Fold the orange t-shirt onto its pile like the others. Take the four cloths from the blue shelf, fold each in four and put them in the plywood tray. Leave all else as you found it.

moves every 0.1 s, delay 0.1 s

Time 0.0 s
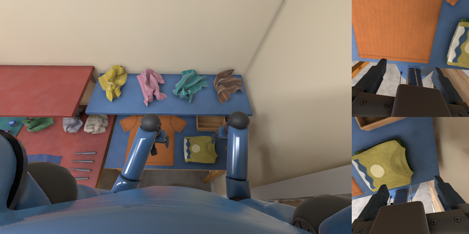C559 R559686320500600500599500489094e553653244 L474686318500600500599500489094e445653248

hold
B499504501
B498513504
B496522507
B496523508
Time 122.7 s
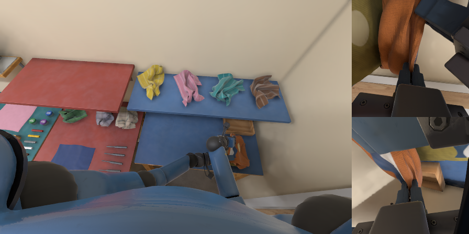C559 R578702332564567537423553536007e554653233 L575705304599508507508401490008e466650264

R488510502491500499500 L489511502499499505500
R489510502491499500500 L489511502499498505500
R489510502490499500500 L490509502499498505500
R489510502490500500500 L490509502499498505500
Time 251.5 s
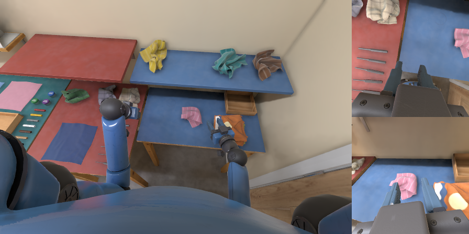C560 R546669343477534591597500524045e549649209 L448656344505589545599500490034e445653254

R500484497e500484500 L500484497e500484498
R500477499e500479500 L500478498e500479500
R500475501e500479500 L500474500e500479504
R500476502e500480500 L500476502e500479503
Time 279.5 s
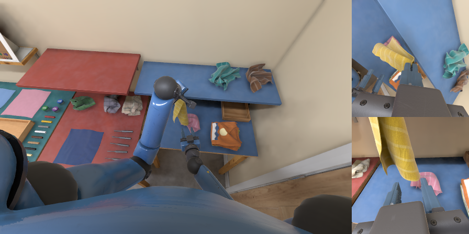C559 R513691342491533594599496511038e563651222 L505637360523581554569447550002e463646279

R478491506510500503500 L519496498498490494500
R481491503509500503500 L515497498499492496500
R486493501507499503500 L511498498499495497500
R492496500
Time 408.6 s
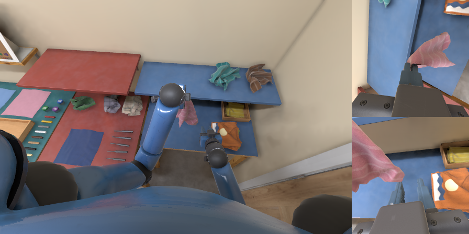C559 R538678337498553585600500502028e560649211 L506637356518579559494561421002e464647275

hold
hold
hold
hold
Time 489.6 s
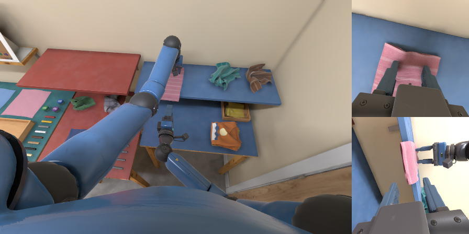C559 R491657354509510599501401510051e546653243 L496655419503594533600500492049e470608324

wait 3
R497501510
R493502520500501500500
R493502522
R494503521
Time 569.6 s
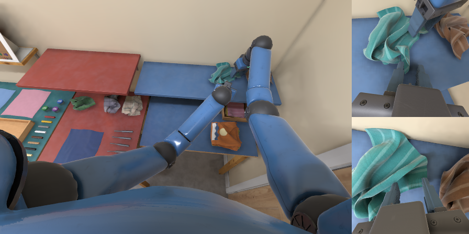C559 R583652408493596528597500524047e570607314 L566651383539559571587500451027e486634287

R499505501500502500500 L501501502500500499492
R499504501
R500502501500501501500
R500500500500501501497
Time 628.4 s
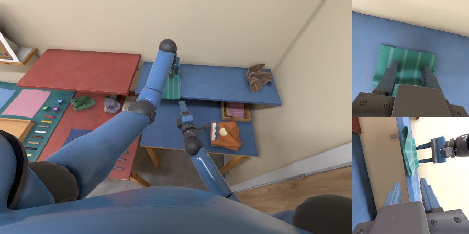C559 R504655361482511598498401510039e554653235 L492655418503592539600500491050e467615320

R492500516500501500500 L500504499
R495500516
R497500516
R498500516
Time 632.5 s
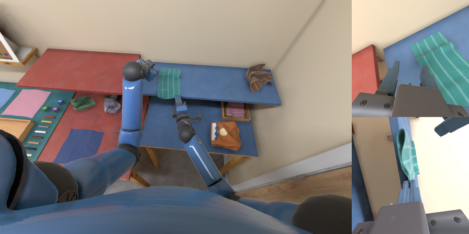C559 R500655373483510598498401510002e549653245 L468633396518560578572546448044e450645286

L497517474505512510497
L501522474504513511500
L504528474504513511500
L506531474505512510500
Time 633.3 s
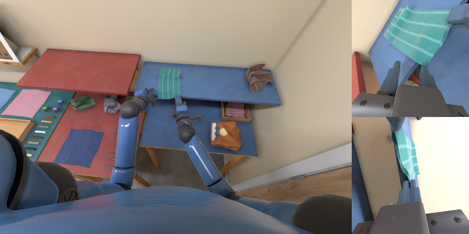C559 R500655373483510598498401510002e548653245 L470656373528552581532575442041e446653250

L502510480513507508500
L501504484514506508500
L501497488514505508500
L500492491515503507500
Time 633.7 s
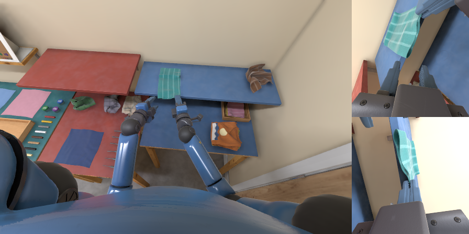C559 R500655373483510598498401510002e549653245 L470658365530538588517588456041e444652236

L499487495516502507500
L500485498515502507500
L503490501515502508500
L506498502514502508500
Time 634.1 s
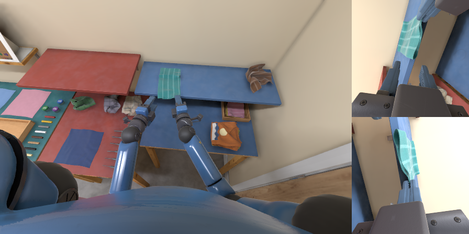C559 R500655373483510598498401510002e549653245 L471652364530519593505598478041e443651230

L507509501511502507500
L507515500508501505500
L504510500504500503500
L501503500
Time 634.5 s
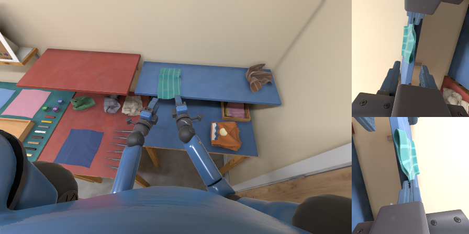C559 R500655373483510598498401510002e548653245 L473657364530510595497600491041e442651229

hold
hold
L504499509
L508498517500499500497
L509499518
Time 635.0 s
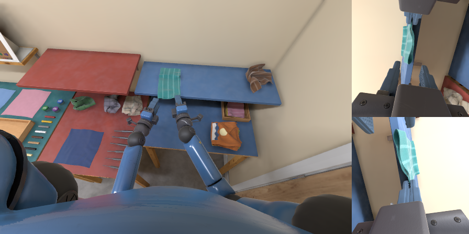C559 R500655373483510598498401510002e549653245 L474657366530510595496600491041e443651231

L507499516499499499500
L505499511499499499500
L503498506500499500500
L501499503500499500500
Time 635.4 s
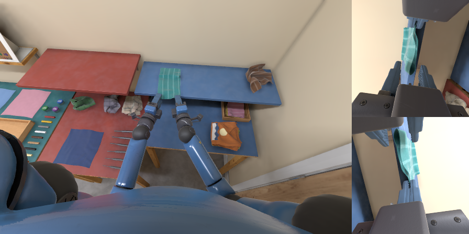C559 R500655372483511598498401510002e548653245 L477656373528510595497599490038e443653239

hold
hold
L500500500500500500486
L500499500
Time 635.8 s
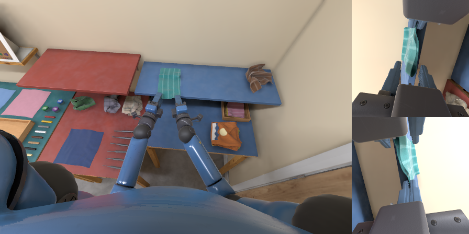C559 R500655373483510598498401510002e549653245 L477656373528510595497599490038e444653239

hold
hold
hold
hold
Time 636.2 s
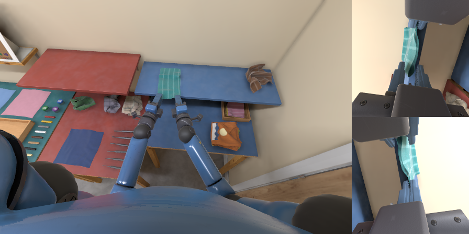C559 R500655373483510598498401510002e548653245 L477656373528510595497599490024e444653239

L500500500500500500488
hold
L500499500500500500494
L500499499500500500494
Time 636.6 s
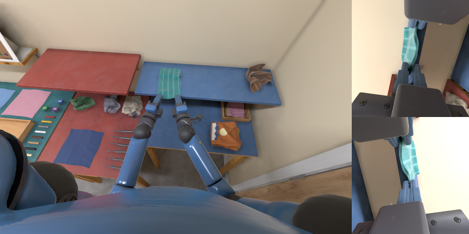C559 R500655373483510598498401510002e548653245 L477656373528510595498599490003e444653239

L500499499500500500495
hold
hold
hold
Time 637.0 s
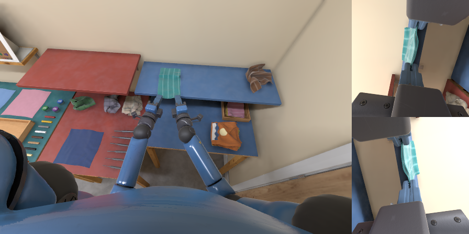C559 R500655373483510598498401510002e548653245 L477656373528510595498599490003e443653239

hold
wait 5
R501498494497500500500 L501498495497500500500
R502496488495501500500 L501496489495501501500
R501496485494501500500 L502495486494501501500
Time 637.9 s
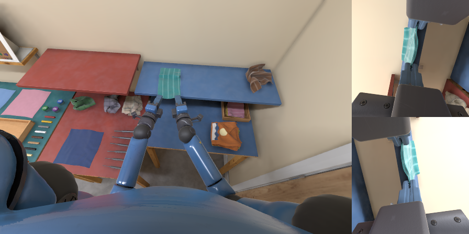C559 R500655371483512598498401512002e549653244 L478655372528512595498599488003e443653238

R501495485494501500500 L502495485494501500500
R501495485494501500500 L501495486494501500500
R501496487494501501500 L501496488494501500500
R501498493 L501497493
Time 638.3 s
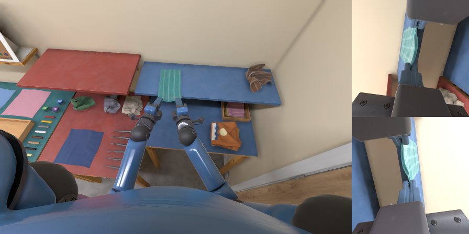C559 R501653364485522596499402522002e551653240 L478653366529522593496597478003e442652234

R500500498499500500500
hold
hold
hold
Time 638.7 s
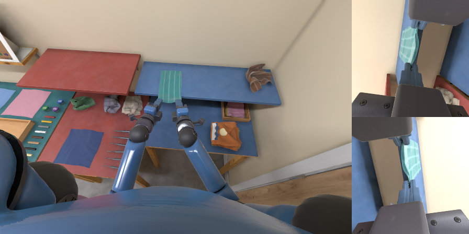C559 R501653363485524596499403524002e551653240 L478653364530524592497597476003e442652233

R500499500
hold
R504499492496501500500 L504499492496501501500
R509497481491501500500 L510498482491501501500
R512496476488501501500 L512497476488501501500
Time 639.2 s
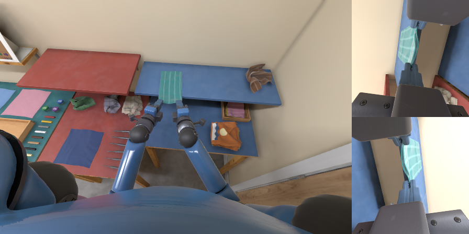C559 R503652359486530594499405530002e553653237 L480652360530530590496595470003e441651232

R512497476487501501500 L511497476487502501500
R510498477487502501500 L510497478487502501500
R509498479488502501500 L510498480488501501500
R508499482488501501500 L508499482488501501500
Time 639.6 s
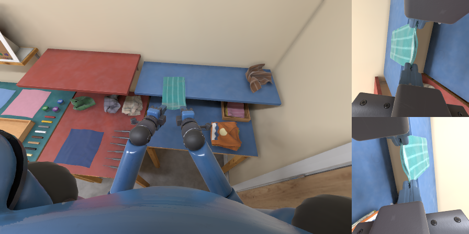C559 R507651349487547587502412548002e554653235 L485651351531547583493588452003e439651233

R507500483487501501500 L507500484487501501500
R506500484489501501500 L507500485489502501500
R505500485491501500500 L506500486492502500500
R504501486493501500500 L505500486493501500500
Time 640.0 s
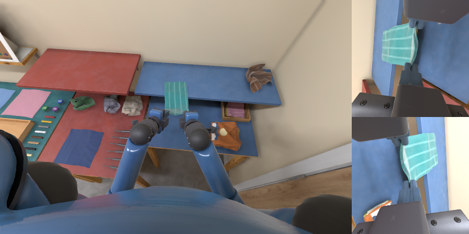C559 R510651342487560579503420560002e554653235 L487651344532559574491580440003e440652235

R503501487493501501500 L504501487493501501500
R503501491495501501500 L502501492495501501500
hold
hold
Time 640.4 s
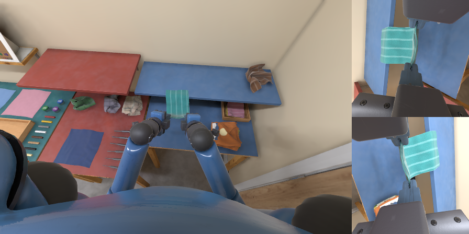C559 R512651338488566574505426567002e554653235 L489652340532565569490574434003e440652237

hold
hold
hold
hold
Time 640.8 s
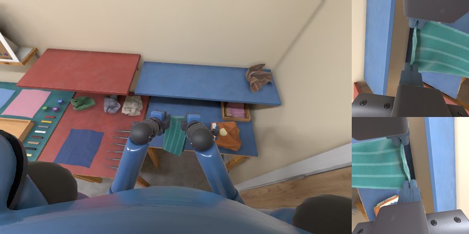C559 R512651338488566574505426567002e554653235 L489652340532565568490574434003e440652237

hold
hold
hold
hold
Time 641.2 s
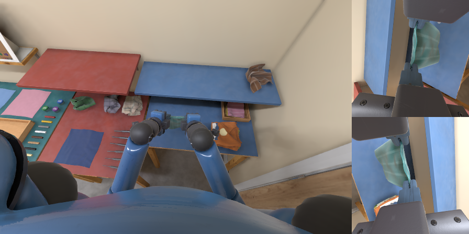C559 R512651338488566574505426567002e554653235 L489652340532565568490574434003e440652237

hold
hold
hold
hold
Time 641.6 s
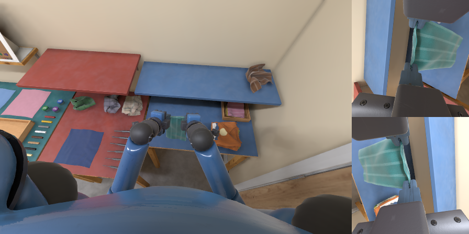C559 R512651338488566574505426567002e554653235 L489652340532565568490574434003e440652237

hold
hold
hold
hold
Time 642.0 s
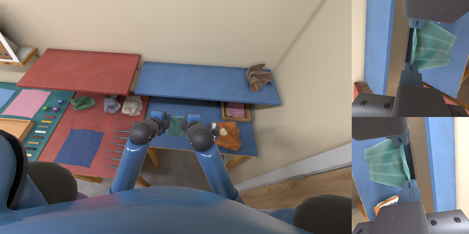C559 R512651338488566574505426567002e554653235 L489652340532565568490574434003e440652237

hold
hold
R501488510501500500500 L501487511501500499500
R502476521503500499500 L503475521502500499500
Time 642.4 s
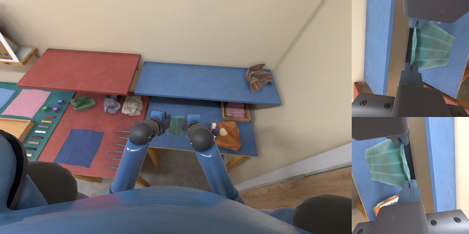C559 R512649340488565575505425566002e553653237 L489650342533564569490575435003e441653239

R502474526503500499500 L503473526503499500500
R502477527503500500500 L503476527503499500500
R503479526503501500500 L502479526503500499500
R503481524503501500500 L502482524503500499500
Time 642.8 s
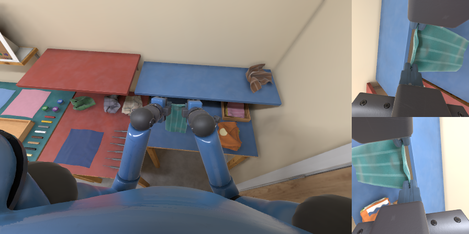C559 R513640349488562577504422563002e548653246 L490640352533562572491577437003e446653250

R502484524503500499500 L503484523503500500500
R502486524 L503486524502500500500
R503488525502500500500 L502488526502500500500
R503490527 L502490527
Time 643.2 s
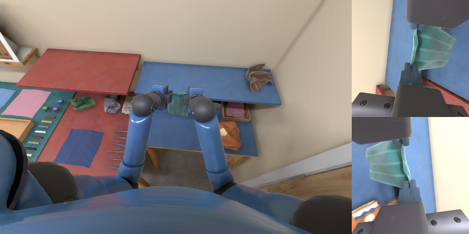C559 R514632362489559580504420560002e544650260 L491633365533559574491580441003e452652265

R503492527502500500500 L503492526502500500500
R503495525 L503494526
R503497524 L503497525
R502498524500500500500 L502499524499500500500
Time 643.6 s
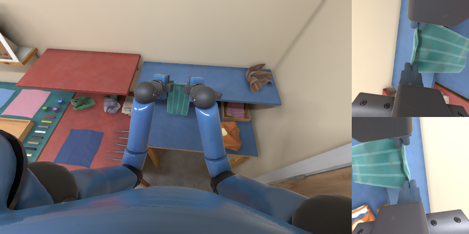C559 R515630374489558581504419559002e542647268 L493630376533558575491581442003e454649275

R502499524499500500500 L502499523
R502500524498500500500 L503499524499499500500
R503500524 L503500525499499500500
R503500524499500501500 L502500524498500500500
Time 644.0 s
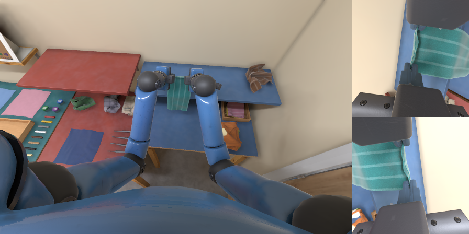C559 R516630385489560580504420560002e541643277 L494630387533559574492580440003e457645284

R503500524499500501500 L502500523
R503499524499500500500 L503499523499500500500
R502499523499500500500 L502499524499500500500
R502499523498500500500 L502500524499500500500
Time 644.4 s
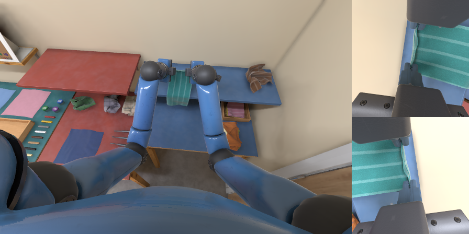C559 R517630396488561578505422562002e541638285 L495630398533561572491578438003e458641293

R503500523 L502500523499500500500
R503500523499500500500 L502499523498500500500
R502500523499500500500 L503499523
R502499523499500500500 L503500523499500500500
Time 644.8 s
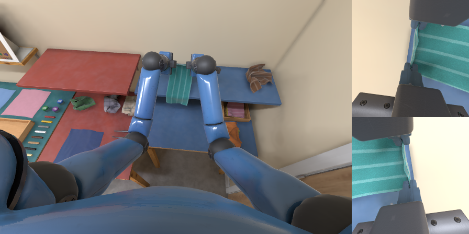C559 R518630405489563577505423563002e540634291 L496630408533562571491577437003e459637299

R503499522499500500500 L502500522499500500500
R503499521499500500500 L502499520499500501500
R501500512 L501499512
R500500503
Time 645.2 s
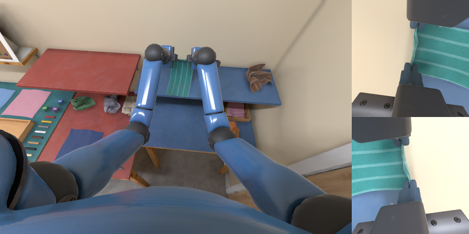C559 R520630415489564576504424565002e540628299 L497630417533564570491576435003e460631307

hold
hold
L500499499
hold
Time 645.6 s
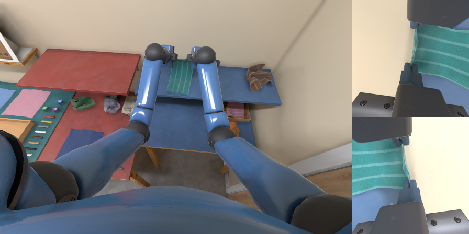C559 R520630415489564576504424565002e540627300 L497630417532564570491576436003e461630308

hold
R498503493500501500500 L498503494
R496506484 L496506486501501499500
R495507480501501500500 L495508482501502499500
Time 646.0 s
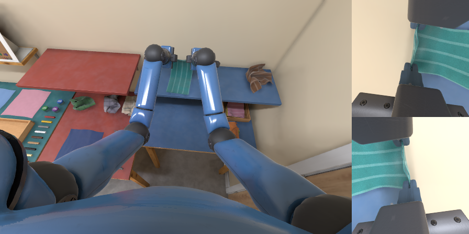C560 R519632411489564576505424565002e540630296 L496632414533563570491576436003e459633304

R495506480501502501500 L495507481501502500500
R495507481501502501500 L496508482501502500500
R496509482501501500500 L496509483501501500500
R496510482502501499500 L496509484502501500500
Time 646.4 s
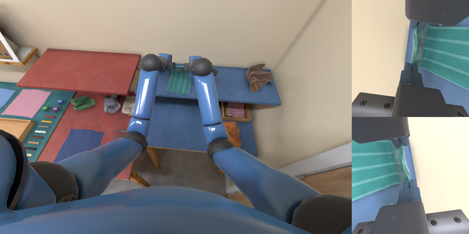C559 R517635404490562578507423563002e540636289 L494636407535562571489577438003e457638298

R496510482503502499500 L497509483503502500500
R496509481503502500500 L497510482503502499500
R496509480503501500500 L496509481503502499500
R496509481503501500500 L496509482503501500500
